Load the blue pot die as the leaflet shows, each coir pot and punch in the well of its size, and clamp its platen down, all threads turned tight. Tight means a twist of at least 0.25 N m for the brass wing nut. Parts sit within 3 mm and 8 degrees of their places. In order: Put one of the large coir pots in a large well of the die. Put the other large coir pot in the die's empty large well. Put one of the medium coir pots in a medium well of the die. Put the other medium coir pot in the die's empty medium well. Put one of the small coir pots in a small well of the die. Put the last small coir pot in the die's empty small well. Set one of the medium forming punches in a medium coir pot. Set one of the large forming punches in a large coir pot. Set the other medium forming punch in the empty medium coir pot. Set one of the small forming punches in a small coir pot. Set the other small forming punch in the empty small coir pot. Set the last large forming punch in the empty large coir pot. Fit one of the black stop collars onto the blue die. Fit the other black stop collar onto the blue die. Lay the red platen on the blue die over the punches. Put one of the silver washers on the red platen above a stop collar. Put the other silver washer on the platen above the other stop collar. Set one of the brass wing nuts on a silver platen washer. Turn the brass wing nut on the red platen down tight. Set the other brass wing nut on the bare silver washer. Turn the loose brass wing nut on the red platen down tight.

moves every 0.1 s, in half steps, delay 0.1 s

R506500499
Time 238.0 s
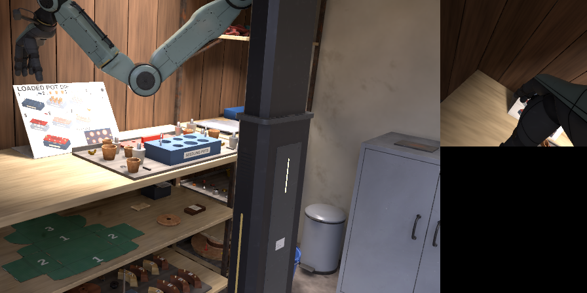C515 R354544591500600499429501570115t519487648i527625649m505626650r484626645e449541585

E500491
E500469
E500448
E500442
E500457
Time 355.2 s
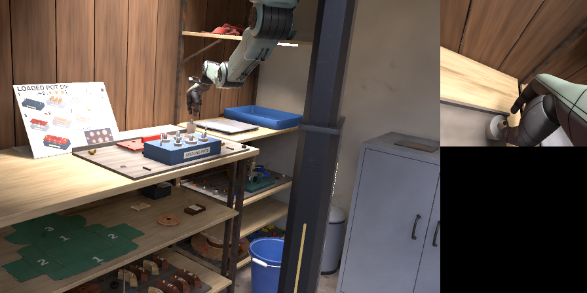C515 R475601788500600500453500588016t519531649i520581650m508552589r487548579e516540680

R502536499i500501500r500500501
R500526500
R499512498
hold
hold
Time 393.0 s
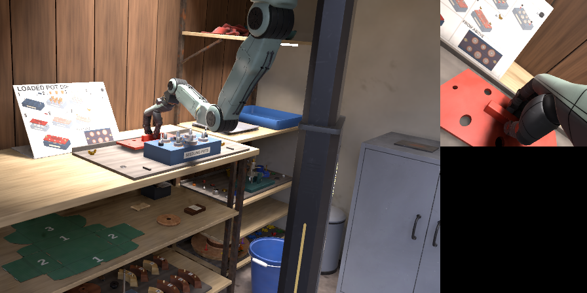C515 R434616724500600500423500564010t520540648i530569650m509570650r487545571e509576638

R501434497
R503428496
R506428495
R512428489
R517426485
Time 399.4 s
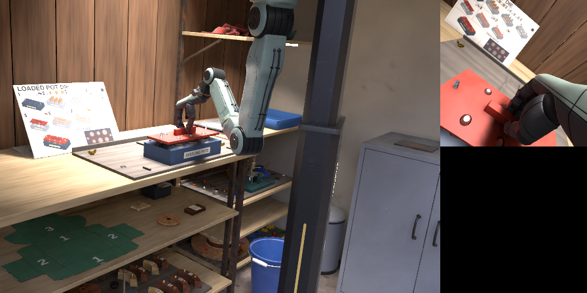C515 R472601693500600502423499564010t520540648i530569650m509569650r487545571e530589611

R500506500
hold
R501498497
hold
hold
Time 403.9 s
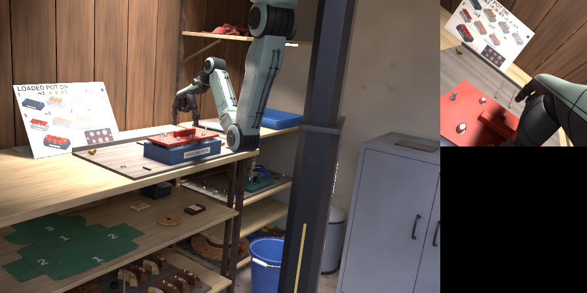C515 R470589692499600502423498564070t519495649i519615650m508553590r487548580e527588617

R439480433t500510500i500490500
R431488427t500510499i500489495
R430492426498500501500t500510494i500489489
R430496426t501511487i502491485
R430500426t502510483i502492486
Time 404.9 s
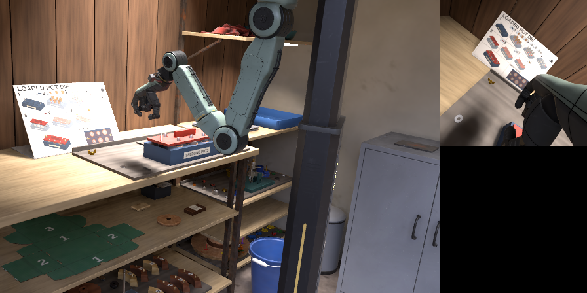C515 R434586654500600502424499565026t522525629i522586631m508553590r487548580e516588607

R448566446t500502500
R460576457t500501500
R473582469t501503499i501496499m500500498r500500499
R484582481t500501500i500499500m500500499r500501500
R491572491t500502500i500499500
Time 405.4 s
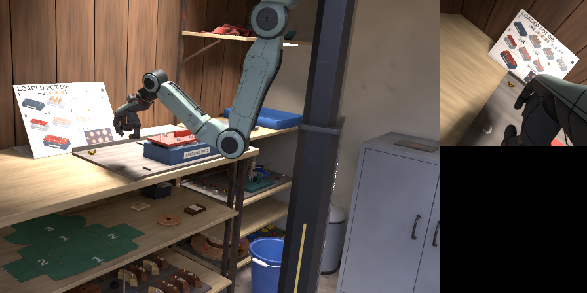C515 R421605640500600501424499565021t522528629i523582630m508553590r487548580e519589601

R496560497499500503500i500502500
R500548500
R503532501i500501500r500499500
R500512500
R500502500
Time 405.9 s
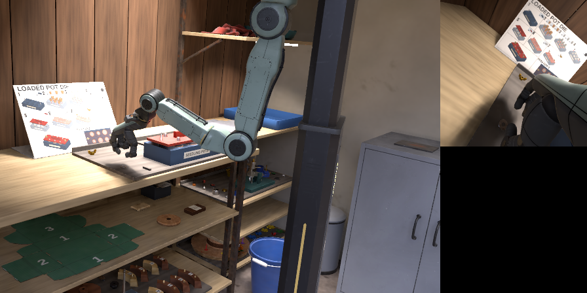C515 R420620638499600501424499565019t522530629i523583630m508553589r487549580e525590599

hold
hold
R500514500
R500530500
R500538500
R500538500
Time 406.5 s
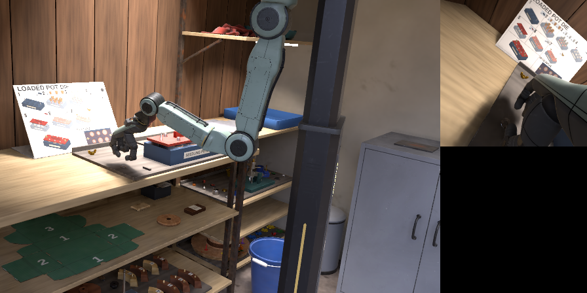C515 R420623638499600501424499564019t522530629i523583630m508553589r487548580e526590599

R502534499
R502526499
R500512500
hold
hold
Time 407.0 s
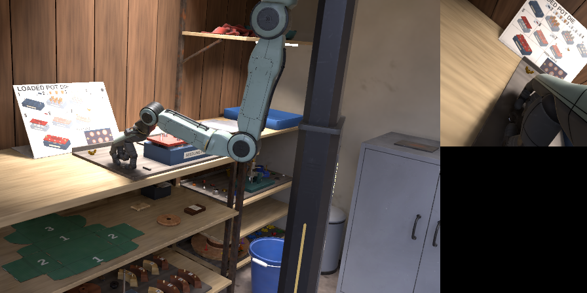C515 R420631638499600501424498565019t522530629i523583630m508553589r487548580e528590598

Rt500503500i500497501
Rt500505500i500496501
Ri500496500
Ri501495500
Rt500502500
Ri500496500
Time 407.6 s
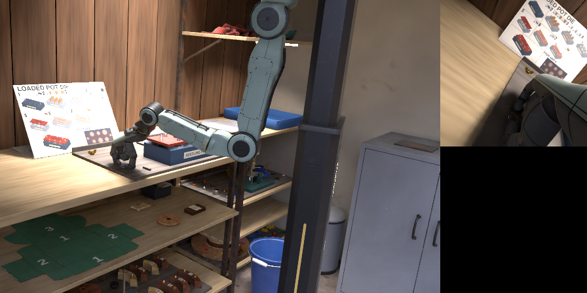C515 R420631638499600501424498565012t522534628i523578630m508553589r487548580e528590598

Rt500502500i500496500
Rt500503500i500496501
Rt500503500i500496501
Rt500499500i500501500
Rt500503498i500498498m500500499r500501498
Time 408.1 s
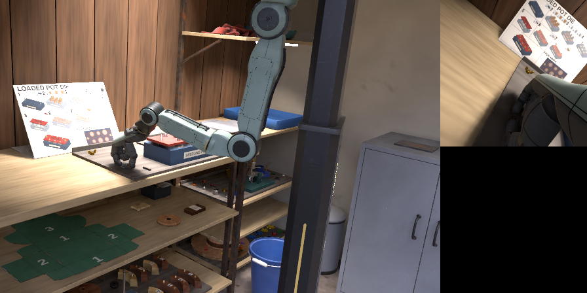C515 R420631638499600501424498565007t522536629i524573631m508553589r487548580e528590598

Rt501506497i501495497m500500496r500500496
Rt501508497i501492497
Rm500500496r500500496
Rt501508497m500500496r500500497
Rm500500496r500500497
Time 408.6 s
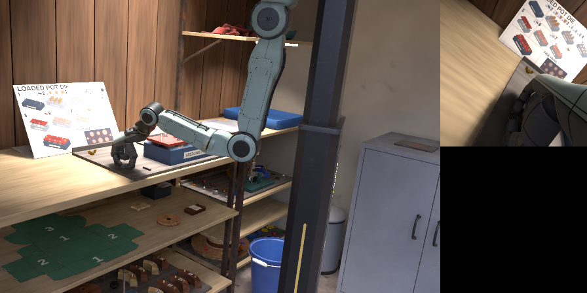C515 R420631638499600501424498565007t522537628i524573630m508553585r487548575e528590598

Rm500500496r500501497
hold
Rm500500497r500501497
R500496500m500500497r500501497
R500482500
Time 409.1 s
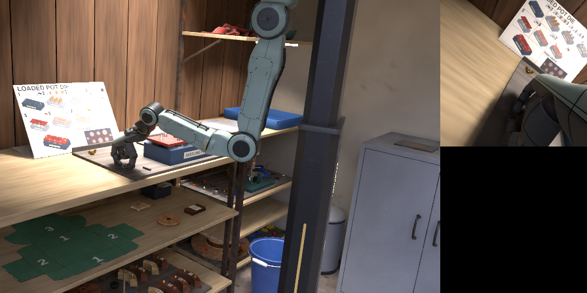C515 R420631638499600501424498565007t522537628i524573630m508553579r487549571e528590598

R500462500m500501498r500501498
R501446502
R504430503
R507416505500498500500
R513410512
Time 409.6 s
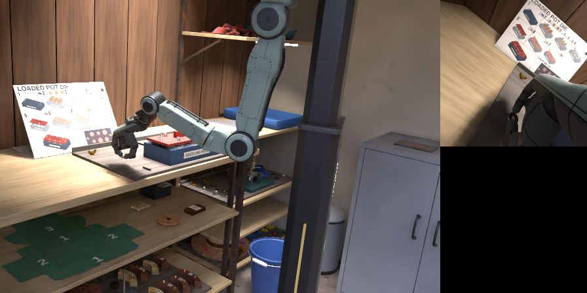C515 R420619639498600501424498565008t522537629i524573630m508554576r487551568e525590599

R520406521
R533412533
R545426544
R558448556
R567472565
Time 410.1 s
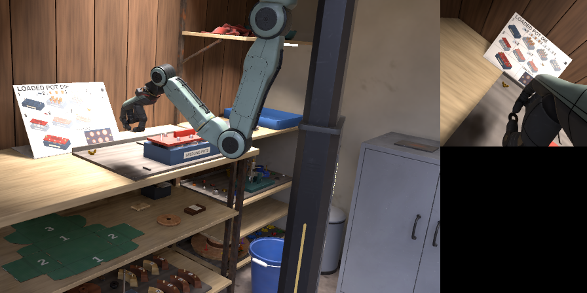C515 R428595646498600501423497564008t522537629i524573630m508554576r487551568e520589603

R570492567
R567504565
R558514556
R546524546
R532532531
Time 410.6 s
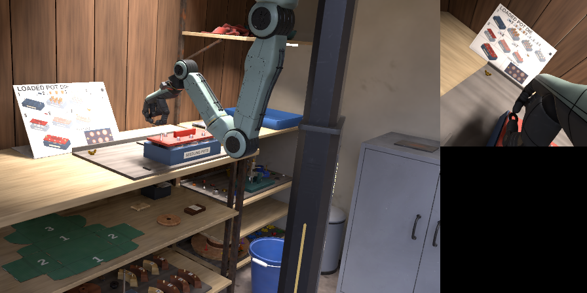C515 R444593662498600501423498564008t522537629i524573630m508554576r487551568e526589605

R517534516
R507526505
R500512500
hold
hold
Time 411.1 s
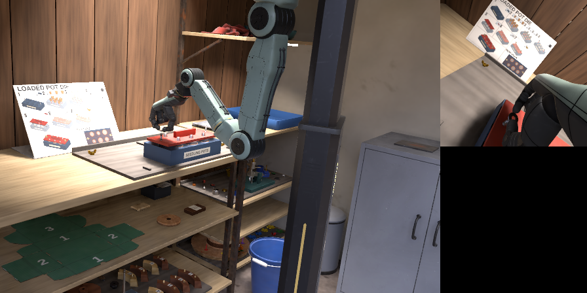C515 R450600668498600501423498564008t522537629i524573630m508554576r487551568e530590602

R500500500
R500502500
R500506500
R500510500
R500510500
R500508500
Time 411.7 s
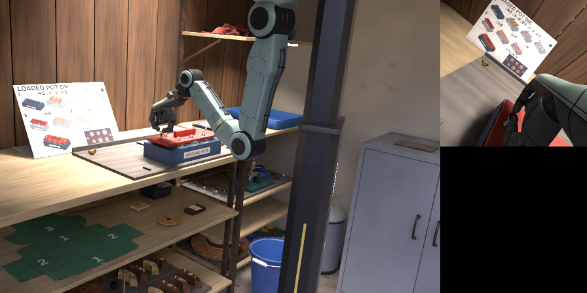C515 R450601668499600501423498564008t522537629i524573630m508554576r487551568e531590602

R500510500
R502508499
hold
R499500498
hold
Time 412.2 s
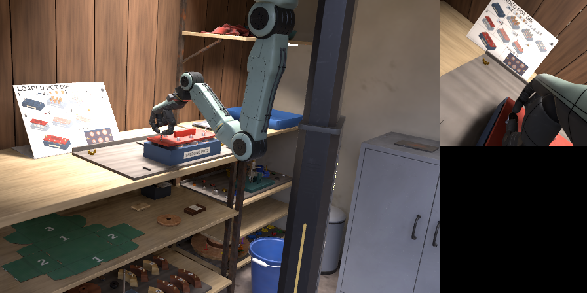C515 R450603668499600501423498564008t522537629i524573630m508554576r487551568e532590601

hold
R500512500
R500524500
R500528500
R500522500
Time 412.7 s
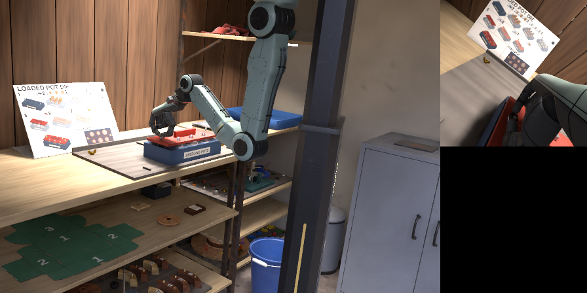C515 R450605668499600501423498564008t522537629i524573630m508554576r487551568e533590600

R500512500
hold
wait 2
Rt500504498i501496498
Rt500501500i500499500
Rt500499500i500501500
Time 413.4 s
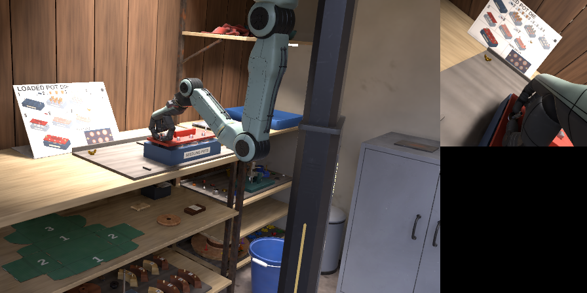C515 R450609668499600501423498564008t522537629i524573630m508554576r487551568e534590599

hold
Rt500498500i500502500
Rt500496500i499506500m500499505r500499505
Rt500493500i499509500m500498509r500499506
Rt500495500m500498509r500499506
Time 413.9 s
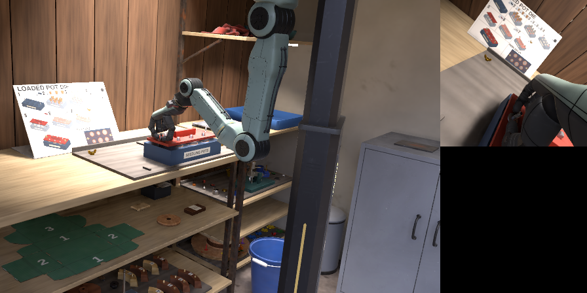C515 R450609668499600501423498564010t522535629i524574630m508554576r487551568e534590599

Rt500498500m500500507r500499506
Rm500501505r500499506
R500490500
R500470500
R504450503
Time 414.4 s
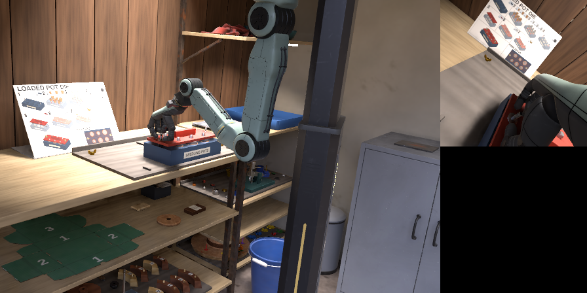C515 R450608668498600501423498564019t522530629i523583630m508553589r487549579e533590599

R509436509
R524442530498498501500
R550464558496498502500
R566482576495498503500
R571492583495496503500
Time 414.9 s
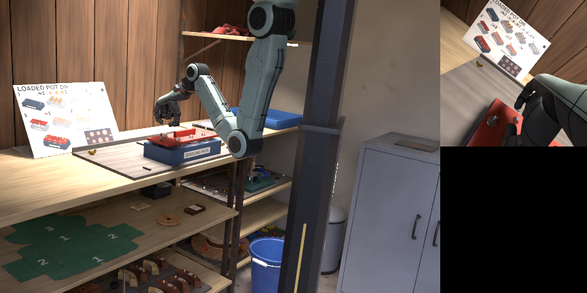C515 R456595675497600500422498563019t522530629i523583630m508553589r487549579e529590606

R571498583495496503500
R571500583495498503500
R571500581496498502500
R571500581496498502500
R571502581495498503500
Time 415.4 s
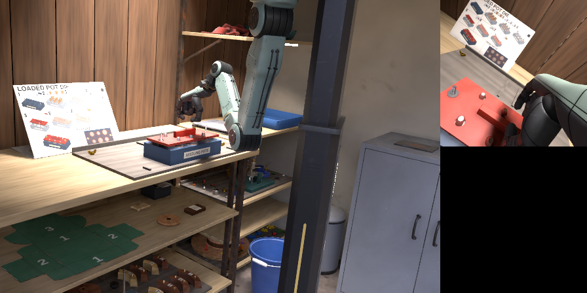C515 R476594698494600495420498561019t522530629i523583630m508553589r487549579e530587620

R569504582495498503500
R568512580496498502500
R567526578497496504500
R558546565497498504500
R542566546498498501500
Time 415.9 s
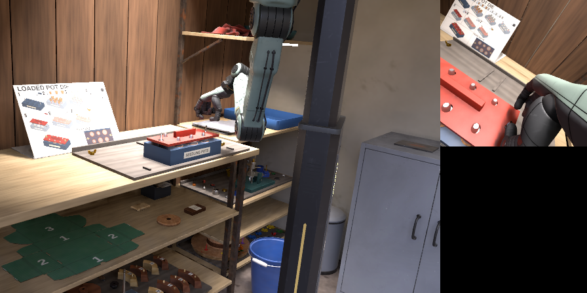C515 R495597720490599489418498558019t522530629i523583630m508553589r487549579e535582637

R522576525498498501500
R506574508
R500564500500500500500
R498552496
R499532498
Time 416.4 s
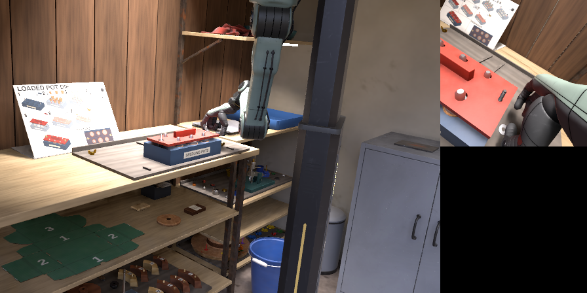C515 R502616727489598486418498557019t522530629i523583630m508553589r487549579e537581638

R499512498
hold
hold
hold
R498516501
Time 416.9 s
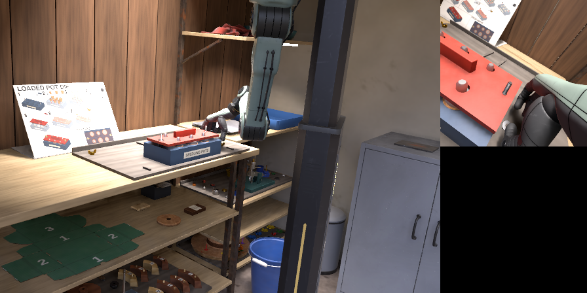C515 R502620727489598487418498557019t522530629i523583630m508553589r487549579e537582637

R498532501
R498538501
R500538500
R499534498
R499524498
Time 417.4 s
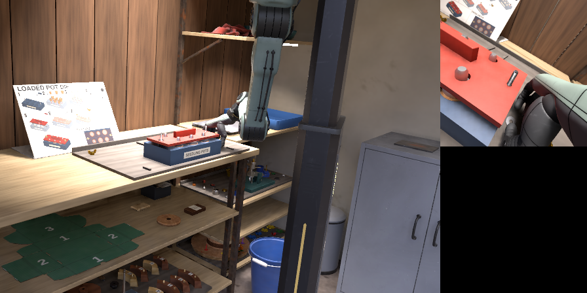C515 R501628727489598486418498557019t522530629i523583630m508553589r487549579e537582636

R499512498
R500504500
hold
hold
Rt499503500i500497500
Rt499505500i500495500
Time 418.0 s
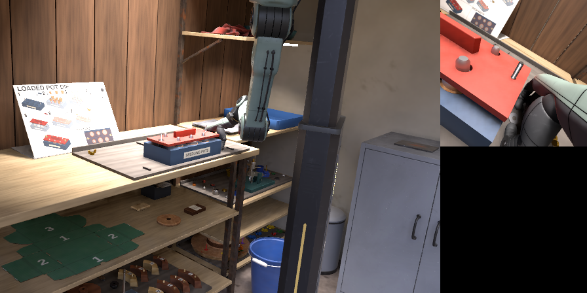C515 R501631727489598487418498557019t523530628i523583630m508553589r487549579e537582636

hold
Ri501495500
Rt500502501i501495500
Ri501495500
Rt500503500i500495500
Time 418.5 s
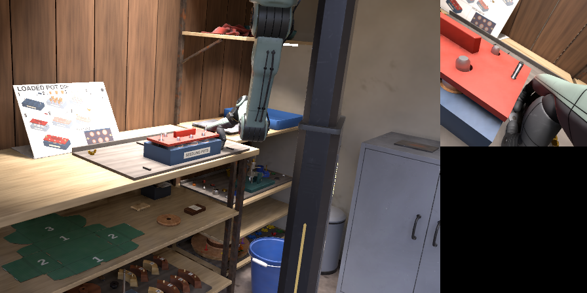C515 R501631727489598487418498557011t522534628i524575630m508553589r487549579e537582636

Rt500504500i500495500
Rt500501500i500498500
Rt500502499i500497498m500500499
Rt500505498i501494497m500500496r500500497
Rt501508497i502491495
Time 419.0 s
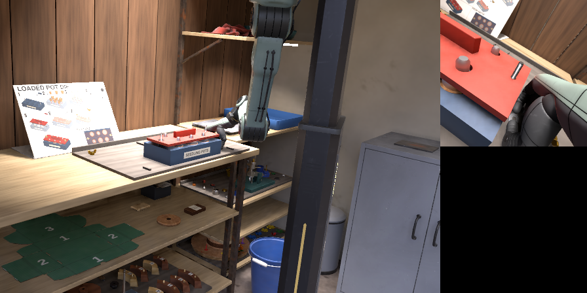C515 R501631727489599487418498557007t522536628i524572631m508553589r487549579e537582636

Rm500500496r500500496
Rt501509497i502490495m500500496r500500497
Rm500500496r500500497
Rm500500496r500500497
R499504498m500500496r500501497
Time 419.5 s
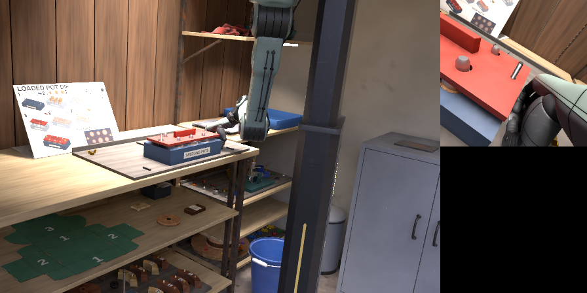C515 R501631727489599487418498557007t523536629i524572631m508553582r487549574e537582636

R499496498t500509497m500500496r500501497
R499482498
R499462498t500509496m500501498r500501497
R500442500500504500500t500506497i501493497m500501498
R500426500500506500500t500504498i501495498r500501498
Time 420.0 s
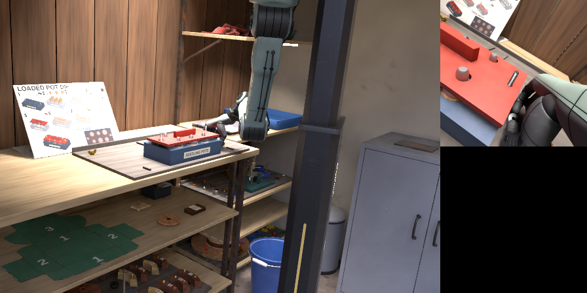C515 R501625727489598487418498557008t523536629i524572631m508554577r487550569e537582636

R499412498500508500500t500505497r500501499
R495404496500510500500t500506497i501494497
R491406491498510501500t500507496i501493496
R479426481498510501500i501492496
R464458469498508501500t500509496i501491495
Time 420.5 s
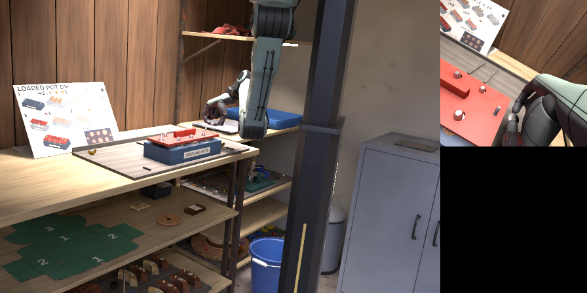C515 R500600726487599489424498565008t523536629i524572631m508554575r487551568e537581638

R463492467
R475514477500502500500
R490520489t501508496i502492496
R498510496t500505497i501494497
Rt500504498i501495498
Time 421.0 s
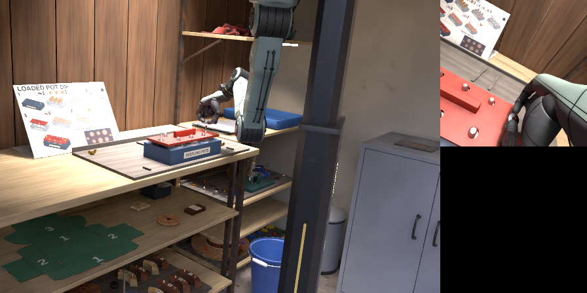C515 R493600720487599489426498567008t523536629i524572631m508554575r487551568e534583633

Rm500500501
hold
R498504501r500500501
R498508501
R500510500
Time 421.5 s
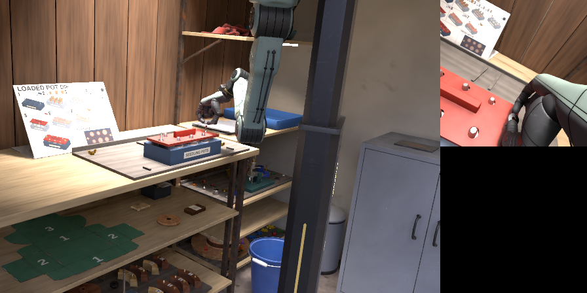C515 R493600720487598489426498567008t523536629i524572631m508554576r487551568e534583633

R500510500
R500510500
R500510500
R500508500
hold
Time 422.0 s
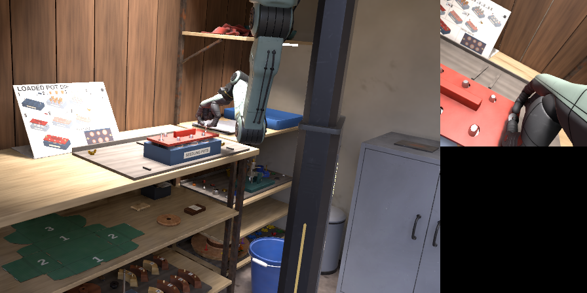C515 R493603720487598489426498567008t523536629i524572631m508554576r487551568e534584632

hold
hold
R499512498
R499524498
R500526500
R500522500
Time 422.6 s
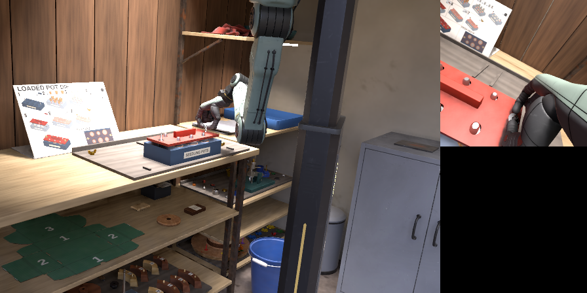C515 R493607720487598489426498567008t523536629i524572631m508554576r487551568e534584630

hold
hold
R500500500
hold
Rt500503498i501496498
Rt500501499i500499499
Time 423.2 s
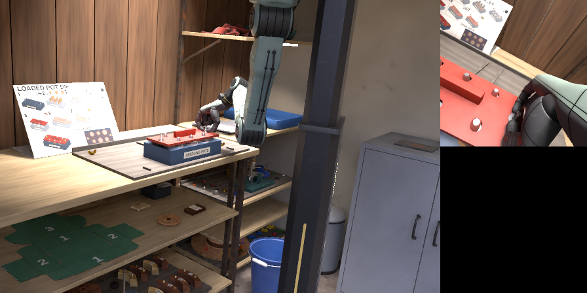C515 R493609720487598489426498567008t523536629i524572631m508554576r487551568e535585629

Rt500499500i500501500
hold
Rt500498500i500501500
Rt500497500i499506500m500499505r500498504
Rt500494500i499508500m500498508r500499506
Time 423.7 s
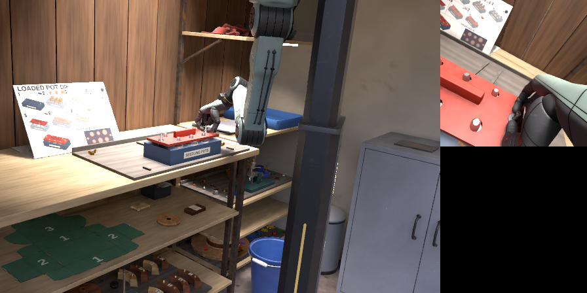C515 R493609720487598489426498567009t523535629i524573631m508554576r487551568e535585629

Ri499508499m500498509r500499507
Rm499500507r500499506
Rt500501500m499501505r500499505
R499498498r500499503
R499482498
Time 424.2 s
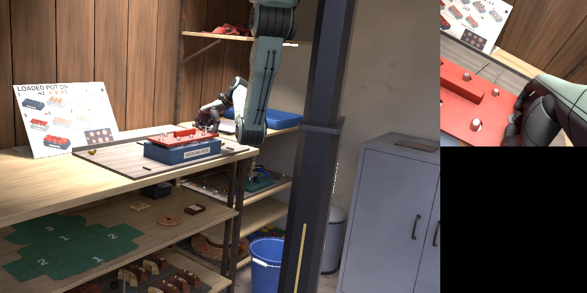C515 R493609720487598489426498567019t522529629i523582630m508552588r487549578e535585629

R501462502500502500500
R506446508499508498500
R514442515500516496500
R524456528502524495500
R533474542502532495500
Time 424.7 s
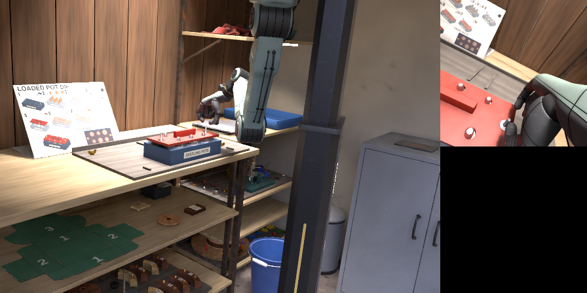C515 R495599722488599490431499572018t522531629i523582630m507553589r487548579e534583633

R536486544502534495500
R534494541502534495500
R533500539502534495500
R531504538504534494500
R530512536503534492500
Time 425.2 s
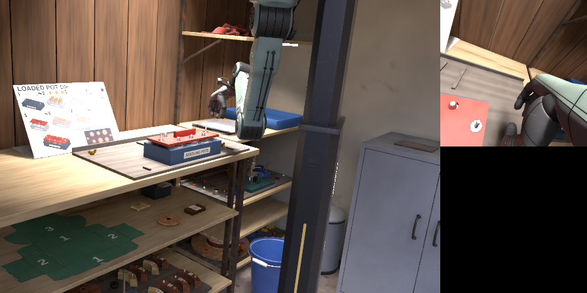C515 R504595733490599494457501590018t522531629i523582630m507553589r487548579e534581637

R528522533503536492500
R524532528504534494500
R519540524504534494500
R514548518503534492500
R509554513503534492500
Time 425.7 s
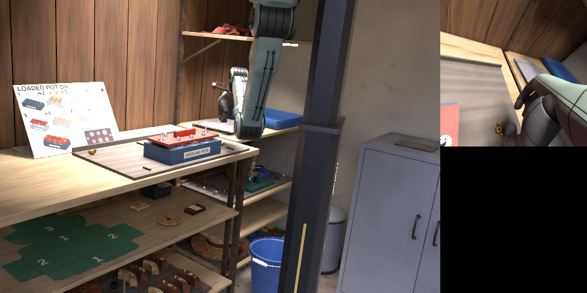C515 R512602742494600499489501599018t522531629i523582630m507553589r487548579e533582637

R506560508504532494500
R504560503504528494500
R500552500502520495500
R500540500501510497500
R500524500
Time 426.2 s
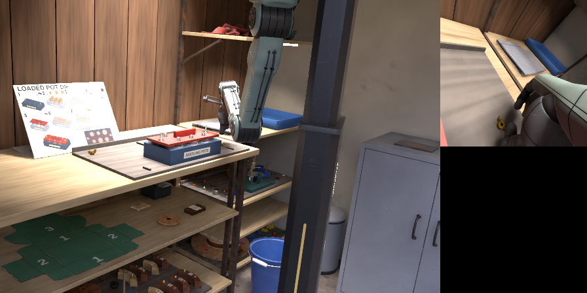C515 R514617745500600501517499599018t523531629i523582630m507553589r487548579e530583633

R499508498500502500500
hold
hold
R500514500t500501500i500499500
R500530500t500502499i500498499
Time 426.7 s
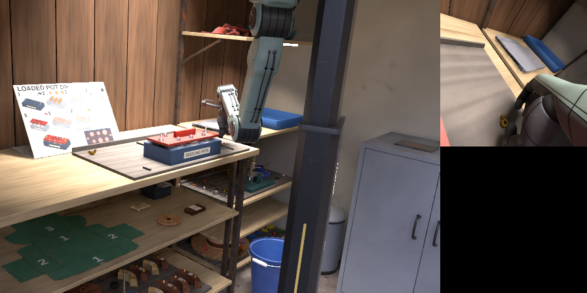C515 R514620745500600501519499598018t523531629i523582630m507553589r487548579e530583632

R502540499t500501500i500499500
R502540499t500502499i500498499
R500532500t500499500i500500501
R500524500t500499500
hold
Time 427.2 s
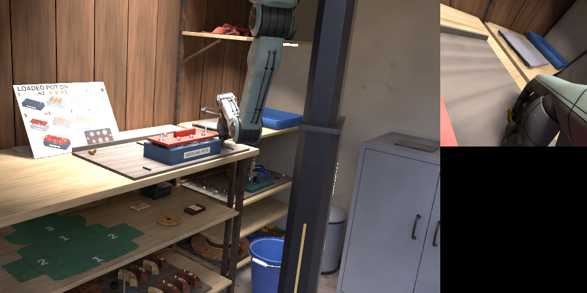C515 R514629745500600501519499598015t523533628i523581630m507553589r487548579e531584631

R500502500
R499502498
hold
Rt500501500i500498500
Rt500505500i501495500
hold
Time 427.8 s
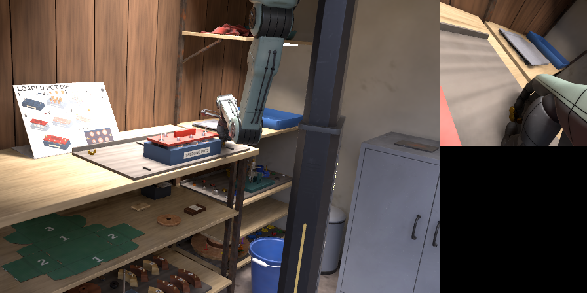C515 R514631745500600501519499598016t523532628i523580630m507553589r487548579e531584630

Ri500495500
Ri500496500
Rt500501500i500496500
Rt499502500i500496500
Rt499503500i500496501
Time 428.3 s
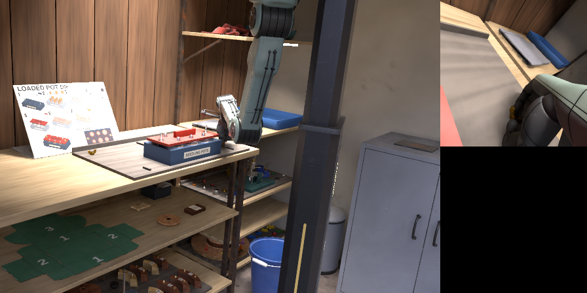C515 R514631745500600501519499598007t523537628i524574630m507553589r487548579e531584630

Rt500503500i501496501
Rt500498500i500499500
Rt501500499i500499499
Rt501503498i500497498m500500497r500500497
Rt501506498i501496498m501500496r500500496
